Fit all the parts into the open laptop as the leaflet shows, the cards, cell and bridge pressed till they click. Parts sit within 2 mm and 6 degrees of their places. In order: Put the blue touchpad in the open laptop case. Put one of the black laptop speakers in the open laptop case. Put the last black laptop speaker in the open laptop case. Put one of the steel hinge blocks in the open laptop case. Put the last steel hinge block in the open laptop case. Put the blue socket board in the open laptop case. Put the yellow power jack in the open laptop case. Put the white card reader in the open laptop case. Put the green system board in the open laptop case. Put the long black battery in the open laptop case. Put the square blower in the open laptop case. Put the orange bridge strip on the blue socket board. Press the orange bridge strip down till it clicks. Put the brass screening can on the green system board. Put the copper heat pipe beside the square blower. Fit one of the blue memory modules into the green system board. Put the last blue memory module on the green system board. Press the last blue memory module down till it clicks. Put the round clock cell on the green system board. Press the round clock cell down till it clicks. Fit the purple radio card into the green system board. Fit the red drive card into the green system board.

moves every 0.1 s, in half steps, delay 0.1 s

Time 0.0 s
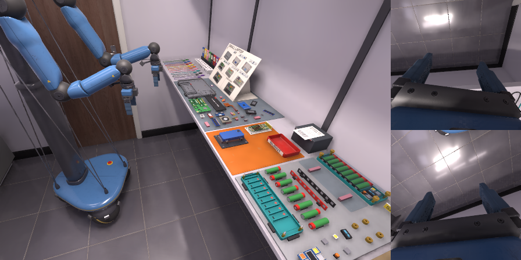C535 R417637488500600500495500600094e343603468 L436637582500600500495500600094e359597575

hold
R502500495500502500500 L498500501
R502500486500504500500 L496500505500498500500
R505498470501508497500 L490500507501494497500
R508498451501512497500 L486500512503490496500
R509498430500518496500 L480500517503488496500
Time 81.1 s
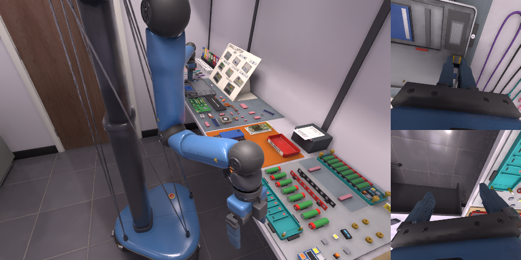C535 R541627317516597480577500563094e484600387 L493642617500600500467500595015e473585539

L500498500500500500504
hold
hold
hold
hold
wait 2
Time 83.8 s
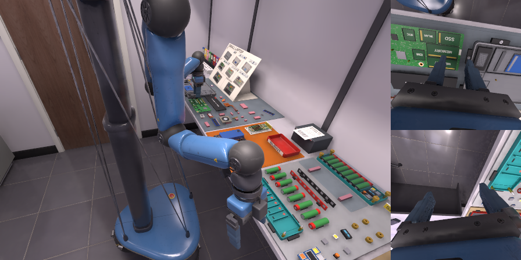C535 R541627317516597480577500563094e484600387 L507637536500600501472499596040e452599483

L518500399497502499500
L517502397
L517502397499502498500
L518502399499504498500
L518502403
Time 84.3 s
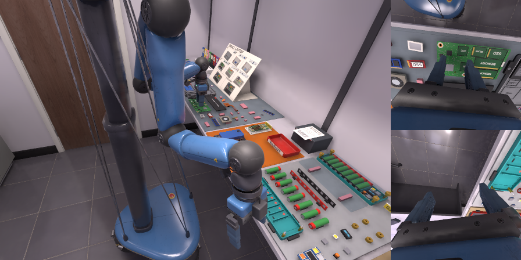C535 R541627317516597480577500563094e484600387 L511637507500600501474499597040e438596483

L517500415
L515502432
L511506452
L508510471
L503510487498502501500
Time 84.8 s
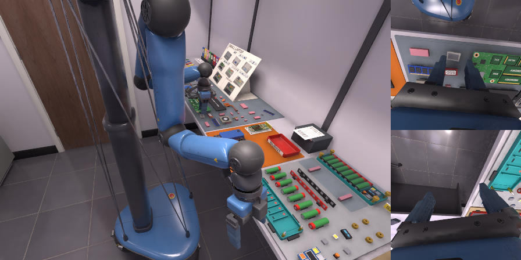C535 R541627317516597480577500563094e484600387 L514638489500600501475499597040e436596493

hold
L502502499
hold
L500500500
hold
L500504500
L500508500
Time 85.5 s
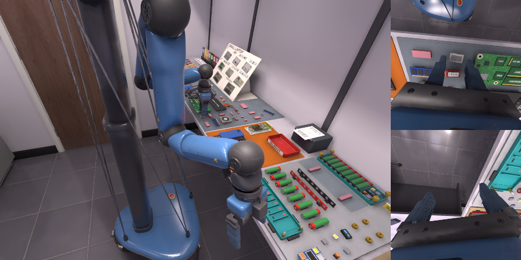C535 R541627317516597480577500563094e484600387 L515639488500600500476500597040e437596494

L498512501
L499516503
L501512502
L500506500
L500504500
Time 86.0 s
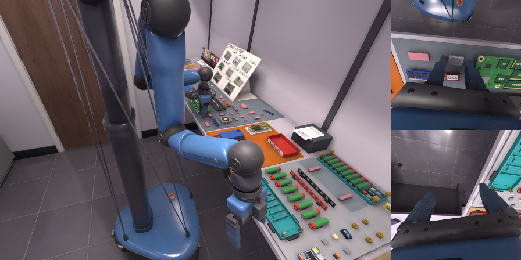C535 R541627317516597480577500563094e484600387 L515642488500600500476500597040e436596494

L500506500
hold
L500502500
L500502500500500500487
hold
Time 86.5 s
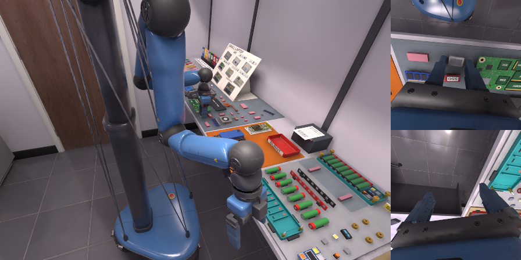C535 R541627317516597480577500563094e484600387 L515643488500600500476500597040e436596494

hold
hold
hold
hold
hold
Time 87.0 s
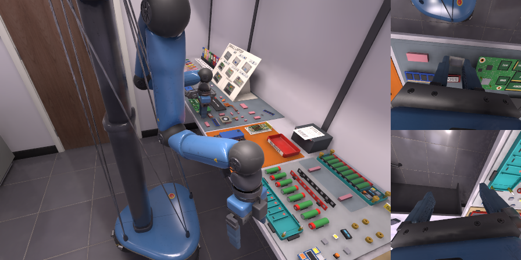C535 R541627317516597480577500563094e484600387 L515643488500600500476500597029e436596494

L500498500500500500497
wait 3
L500492500
L499482503
L497472513500498500500
L498470526
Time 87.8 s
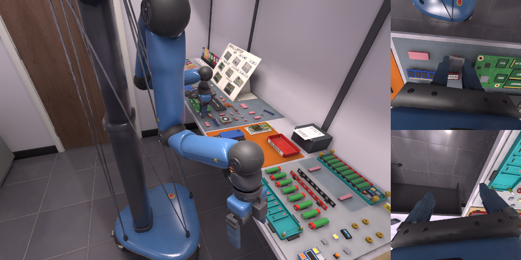C535 R541627317516597480577500563094e484600387 L515641489500600500476500597029e436596493

L500480547
L500492565500498500500
L498498584500496500500
L497500596
L497500603502496499500
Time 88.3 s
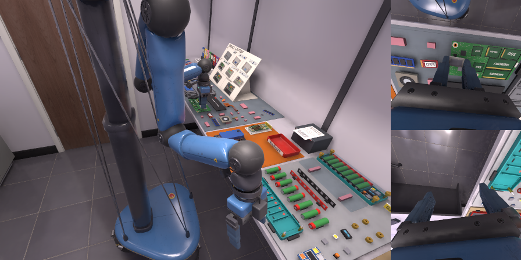C535 R541627317516597480577500563094e484600387 L514637506500600499473501596029e438597487

L497500605
L497500605503496501500
L497500605
L497500603501496502500
L498500602
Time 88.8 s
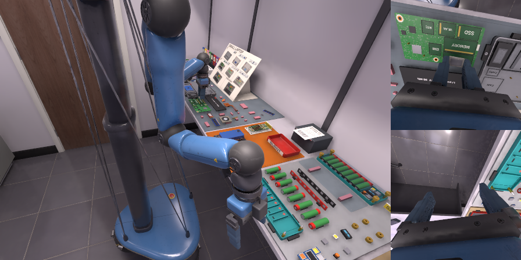C535 R541627317516597480577500563094e484600386 L513637534500600499470501595029e452599485

L498500598503496501500
L497502587
L498508566502498499500
L499514546
L499516525
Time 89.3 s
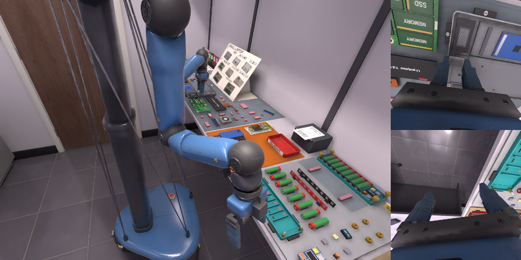C535 R541627317516597480577500563094e484600386 L512639558500600500467501595029e465599497

L501512511
hold
L500502500
hold
hold
hold
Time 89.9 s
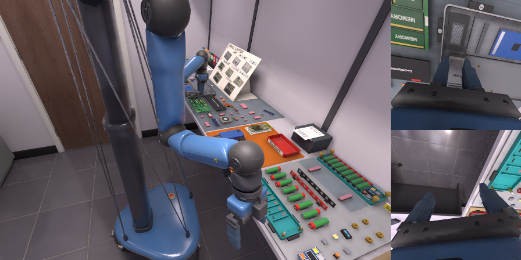C535 R541627317516597480577500563094e484600386 L512641559500600500468500595029e465599497

L500504500
L500508500
L499510498
L500508500
L500506500
L500504500
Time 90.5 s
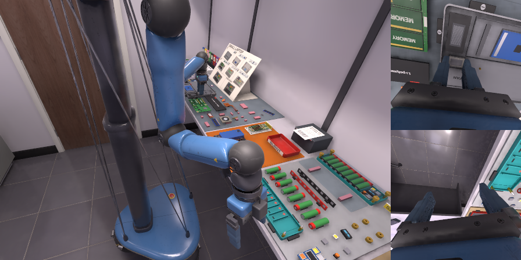C535 R541627317516597480577500563094e484600387 L512643559500600500467500595029e465599497

L500504500
hold
L500502500
hold
hold
